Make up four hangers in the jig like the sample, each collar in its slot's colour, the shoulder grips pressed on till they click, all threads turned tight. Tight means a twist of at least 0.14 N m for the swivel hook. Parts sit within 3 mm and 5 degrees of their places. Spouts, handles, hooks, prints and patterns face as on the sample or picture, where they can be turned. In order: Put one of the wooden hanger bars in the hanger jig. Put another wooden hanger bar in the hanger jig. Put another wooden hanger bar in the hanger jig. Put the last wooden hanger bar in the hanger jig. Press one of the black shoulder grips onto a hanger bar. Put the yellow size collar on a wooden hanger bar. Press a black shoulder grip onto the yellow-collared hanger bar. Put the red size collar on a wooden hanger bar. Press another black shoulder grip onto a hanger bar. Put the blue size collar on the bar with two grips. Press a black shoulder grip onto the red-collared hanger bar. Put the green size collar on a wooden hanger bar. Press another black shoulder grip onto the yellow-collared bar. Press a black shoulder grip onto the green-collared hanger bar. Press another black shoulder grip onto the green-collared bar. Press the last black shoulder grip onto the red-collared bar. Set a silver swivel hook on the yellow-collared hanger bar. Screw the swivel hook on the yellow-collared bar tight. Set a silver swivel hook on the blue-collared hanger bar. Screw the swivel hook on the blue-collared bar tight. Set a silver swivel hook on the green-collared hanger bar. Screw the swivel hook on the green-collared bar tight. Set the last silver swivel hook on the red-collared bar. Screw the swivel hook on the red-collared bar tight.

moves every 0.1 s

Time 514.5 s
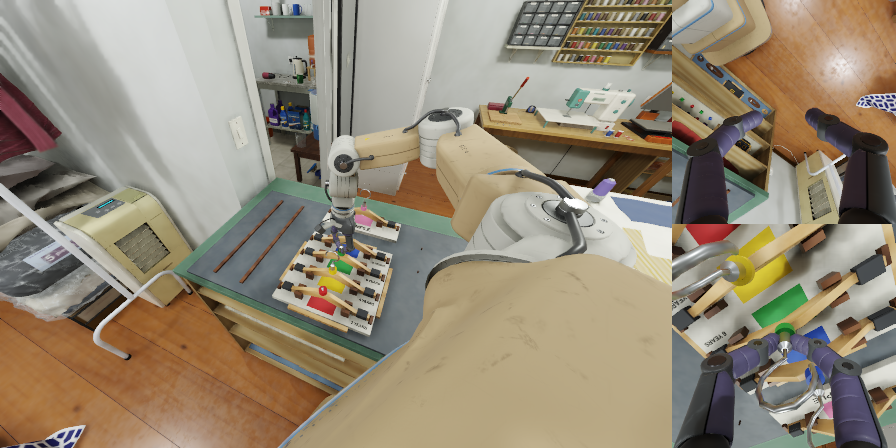C543 R507632363500600500451500587006t500489645i500512646e555541352 L394604239500600500409500458041t500529646i500471646e387518189 E452543

R501498498500526500500
hold
R500498498500502500500
hold
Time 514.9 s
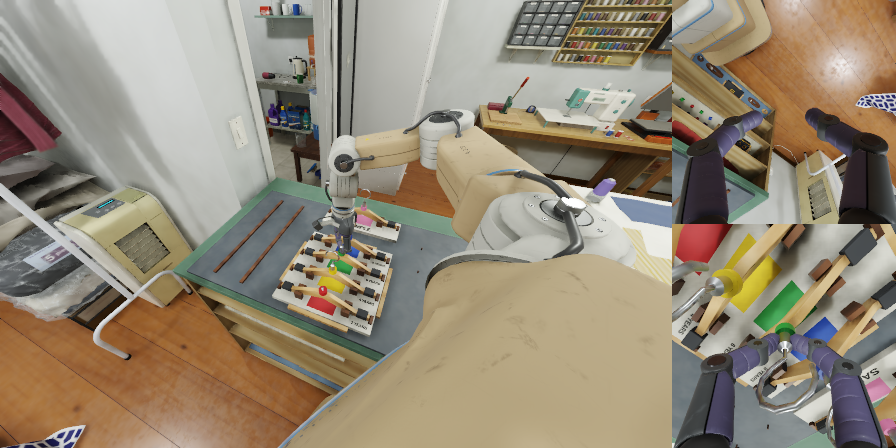C543 R507632363500600500465500594006t500489645i500512646e556542352 L394604239500600500409500458041t500529646i500471646e387518189 E452543

hold
Rt500523487i500464477
Rt500508497i500486495
R500497499t500499500i500501500
Rt500497500i500503500
Rt500497499i500504499
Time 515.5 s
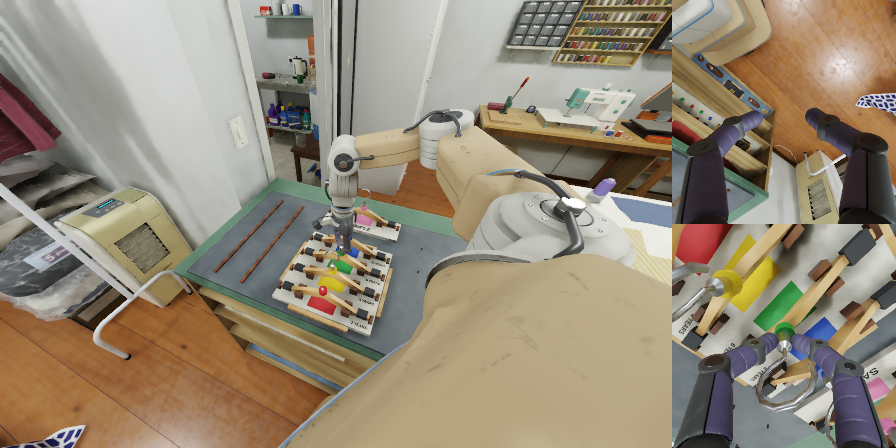C543 R507632363500600500465500594012t500486645i500514646e555542352 L394604239500600500409500458041t500529646i500471646e387518189 E452543

hold
Ri500502500
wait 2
R501498498
R501498498500497500500
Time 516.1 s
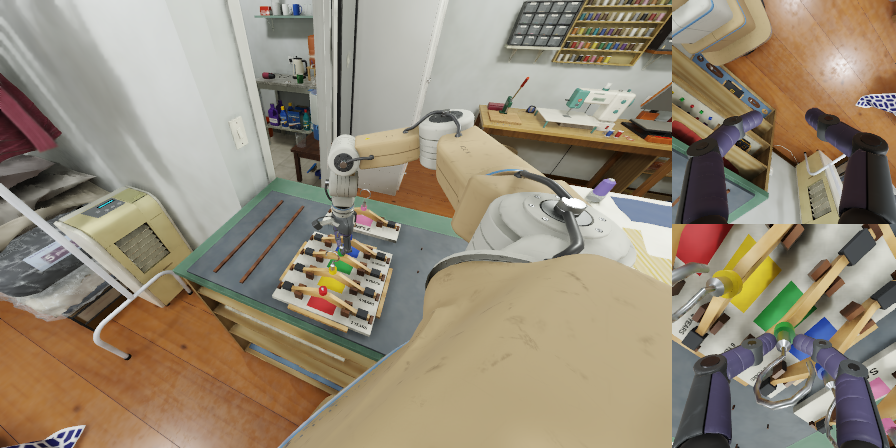C543 R507632363500600500465500594015t500484644i500516646e555542352 L394604239500600500409500458041t500529646i500471646e387518189 E452543

R501498498500483500500t500499500
R500498499500466500500t500498501i500501500
R500498499501453500500t500497501
R500498498501447500500t500498501i500502501e495492501
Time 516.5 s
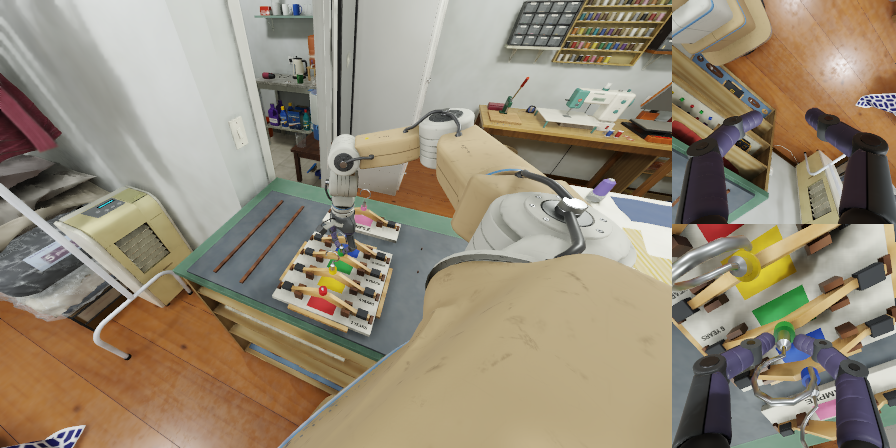C543 R507632363500600500431500572018t500483645i500517646e555541352 L394604239500600500409500458041t500529646i500471646e387518189 E452543

R500498498500442500500
R500498499500442500500t500499501
R501498499500443500500
R501498499500442500500
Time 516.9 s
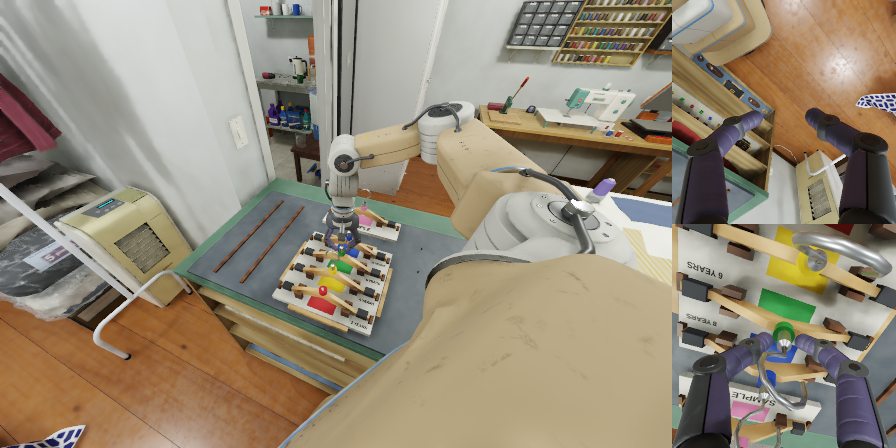C543 R507631363500600500400500499021t500481646i500518647e555539352 L394604239500600500409500458041t500529646i500471646e387518189 E452543

R500498498500442500500
R500499498500442500500e494495500
R500499498501442500500
R500498499501442500500
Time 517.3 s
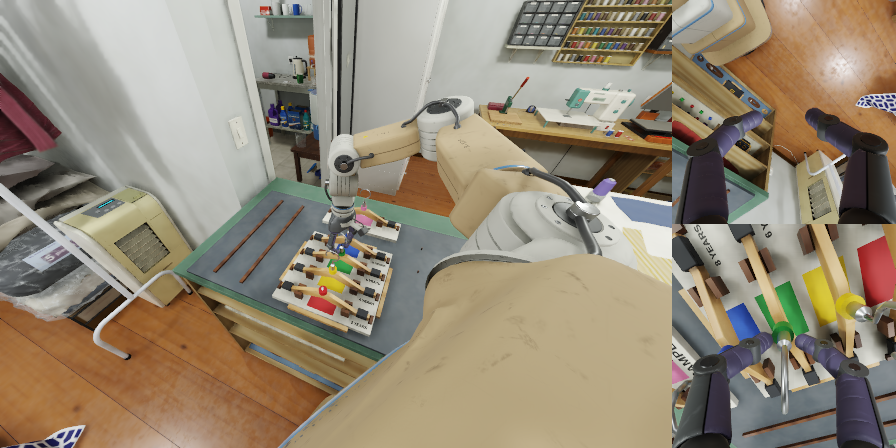C543 R507631363500600500433500426021t500481646i500518647e554537352 L394604239500600500409500458041t500529646i500471646e387518189 E452543

R500498499500442500500
R501498499500443500500e495494500
R501498498500443500500
R500498498500443500500
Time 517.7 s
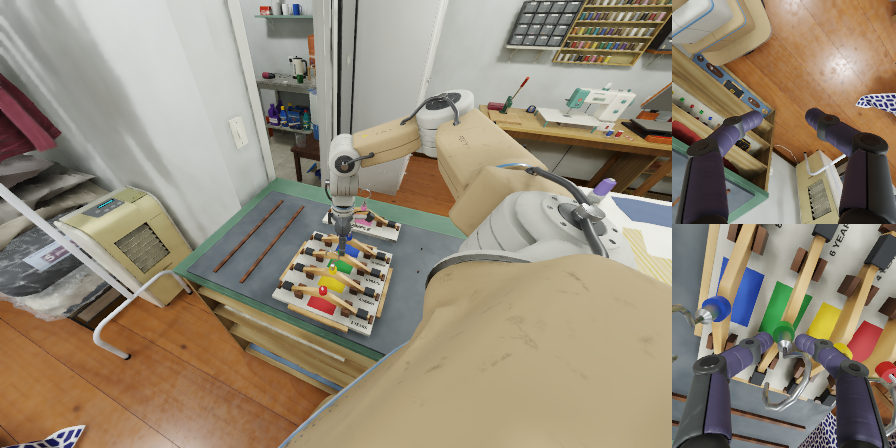C543 R508631363500600500508500400021t500481646i500518647e553534352 L394604239500600500409500458041t500529646i500471646e387518189 E452543

R500499498500442500500
R501498499501443500500
R501498498501444500500
R500498499500442500500
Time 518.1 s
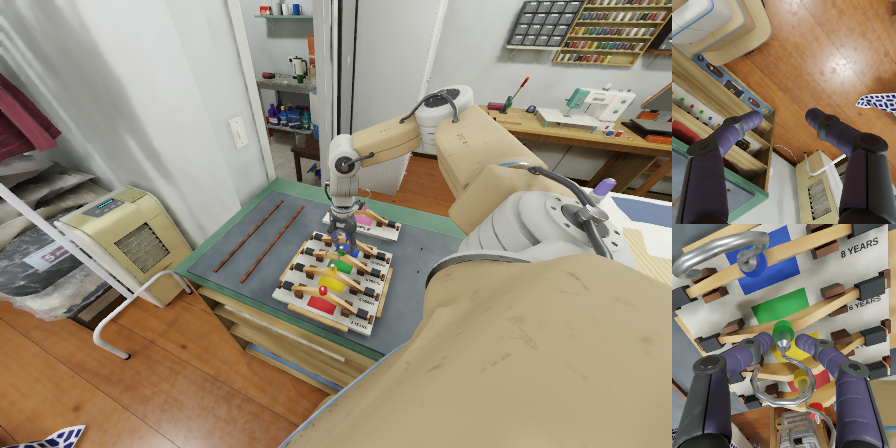C543 R508631363500600500578500438021t500481646i500518647e553533352 L394604239500600500409500458041t500529646i500471646e387518189 E452543

R500498499500442500500e497504500
R500498499500443500500
R501499498500449500500
R500498498500456500500
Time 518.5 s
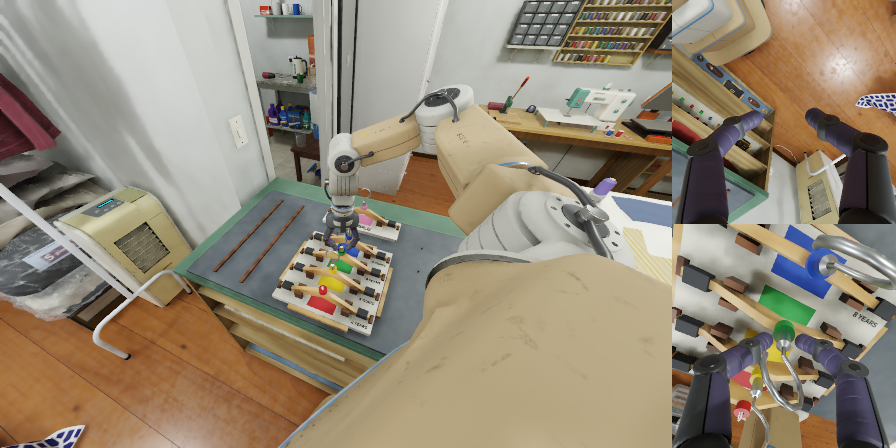C543 R507631363500600500599500512021t500481646i500518647e553533352 L394603239500600500409500458041t500529646i500471646e387518189 E452543

R500499498500474500500e499502501
R500498499500489500500
hold
hold
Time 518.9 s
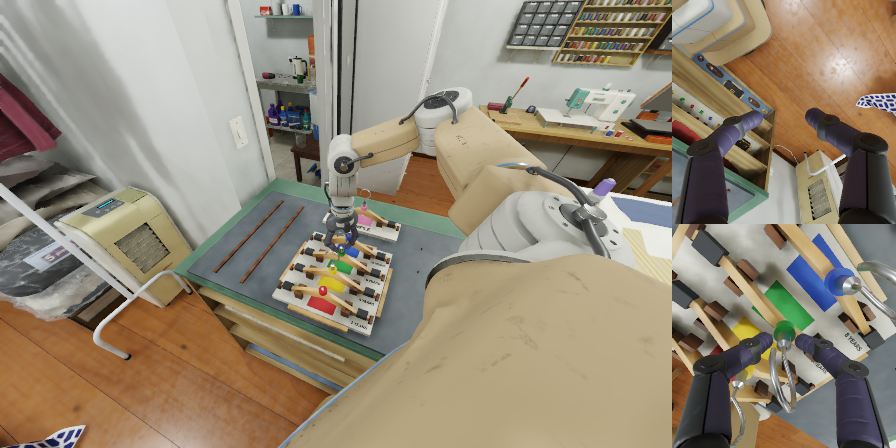C543 R507631363500600500593500535021t500481646i500518647e553534352 L394604239500600500409500458041t500529646i500471646e387518189 E452543

R501499498500499500500t500506500i500495500
hold
R500499498500499501500t500506500i500495500
R500499498t500506500i500494500
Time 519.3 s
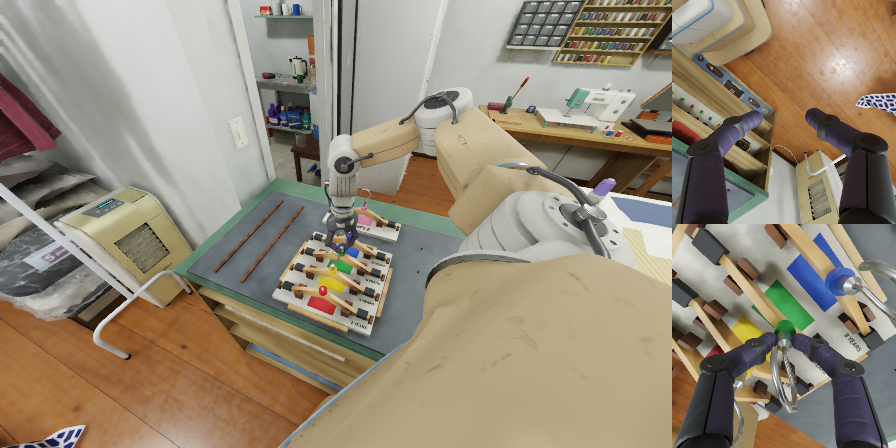C543 R507632363500600500593500537011t500486647i500514647e553534352 L394604239500600500409500458041t500529646i500471646e387518189 E452543

Rt500501499i500499499
R501500499500502500500t500513494i500481491
R501500499500516500500t500525486i500464478
R500499499500531500500t500533479i500455467
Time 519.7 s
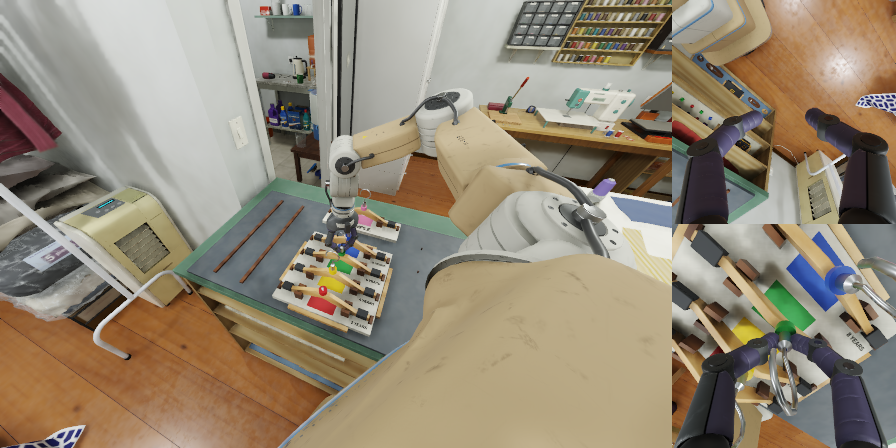C543 R507632363499600500596501529007t500489646i500512646e553535352 L394604239500600500409500458041t500529646i500471646e387518189 E452543

R500499499500544499500
R501498498500550499500
R501498498500552500500
R501498498500554500500
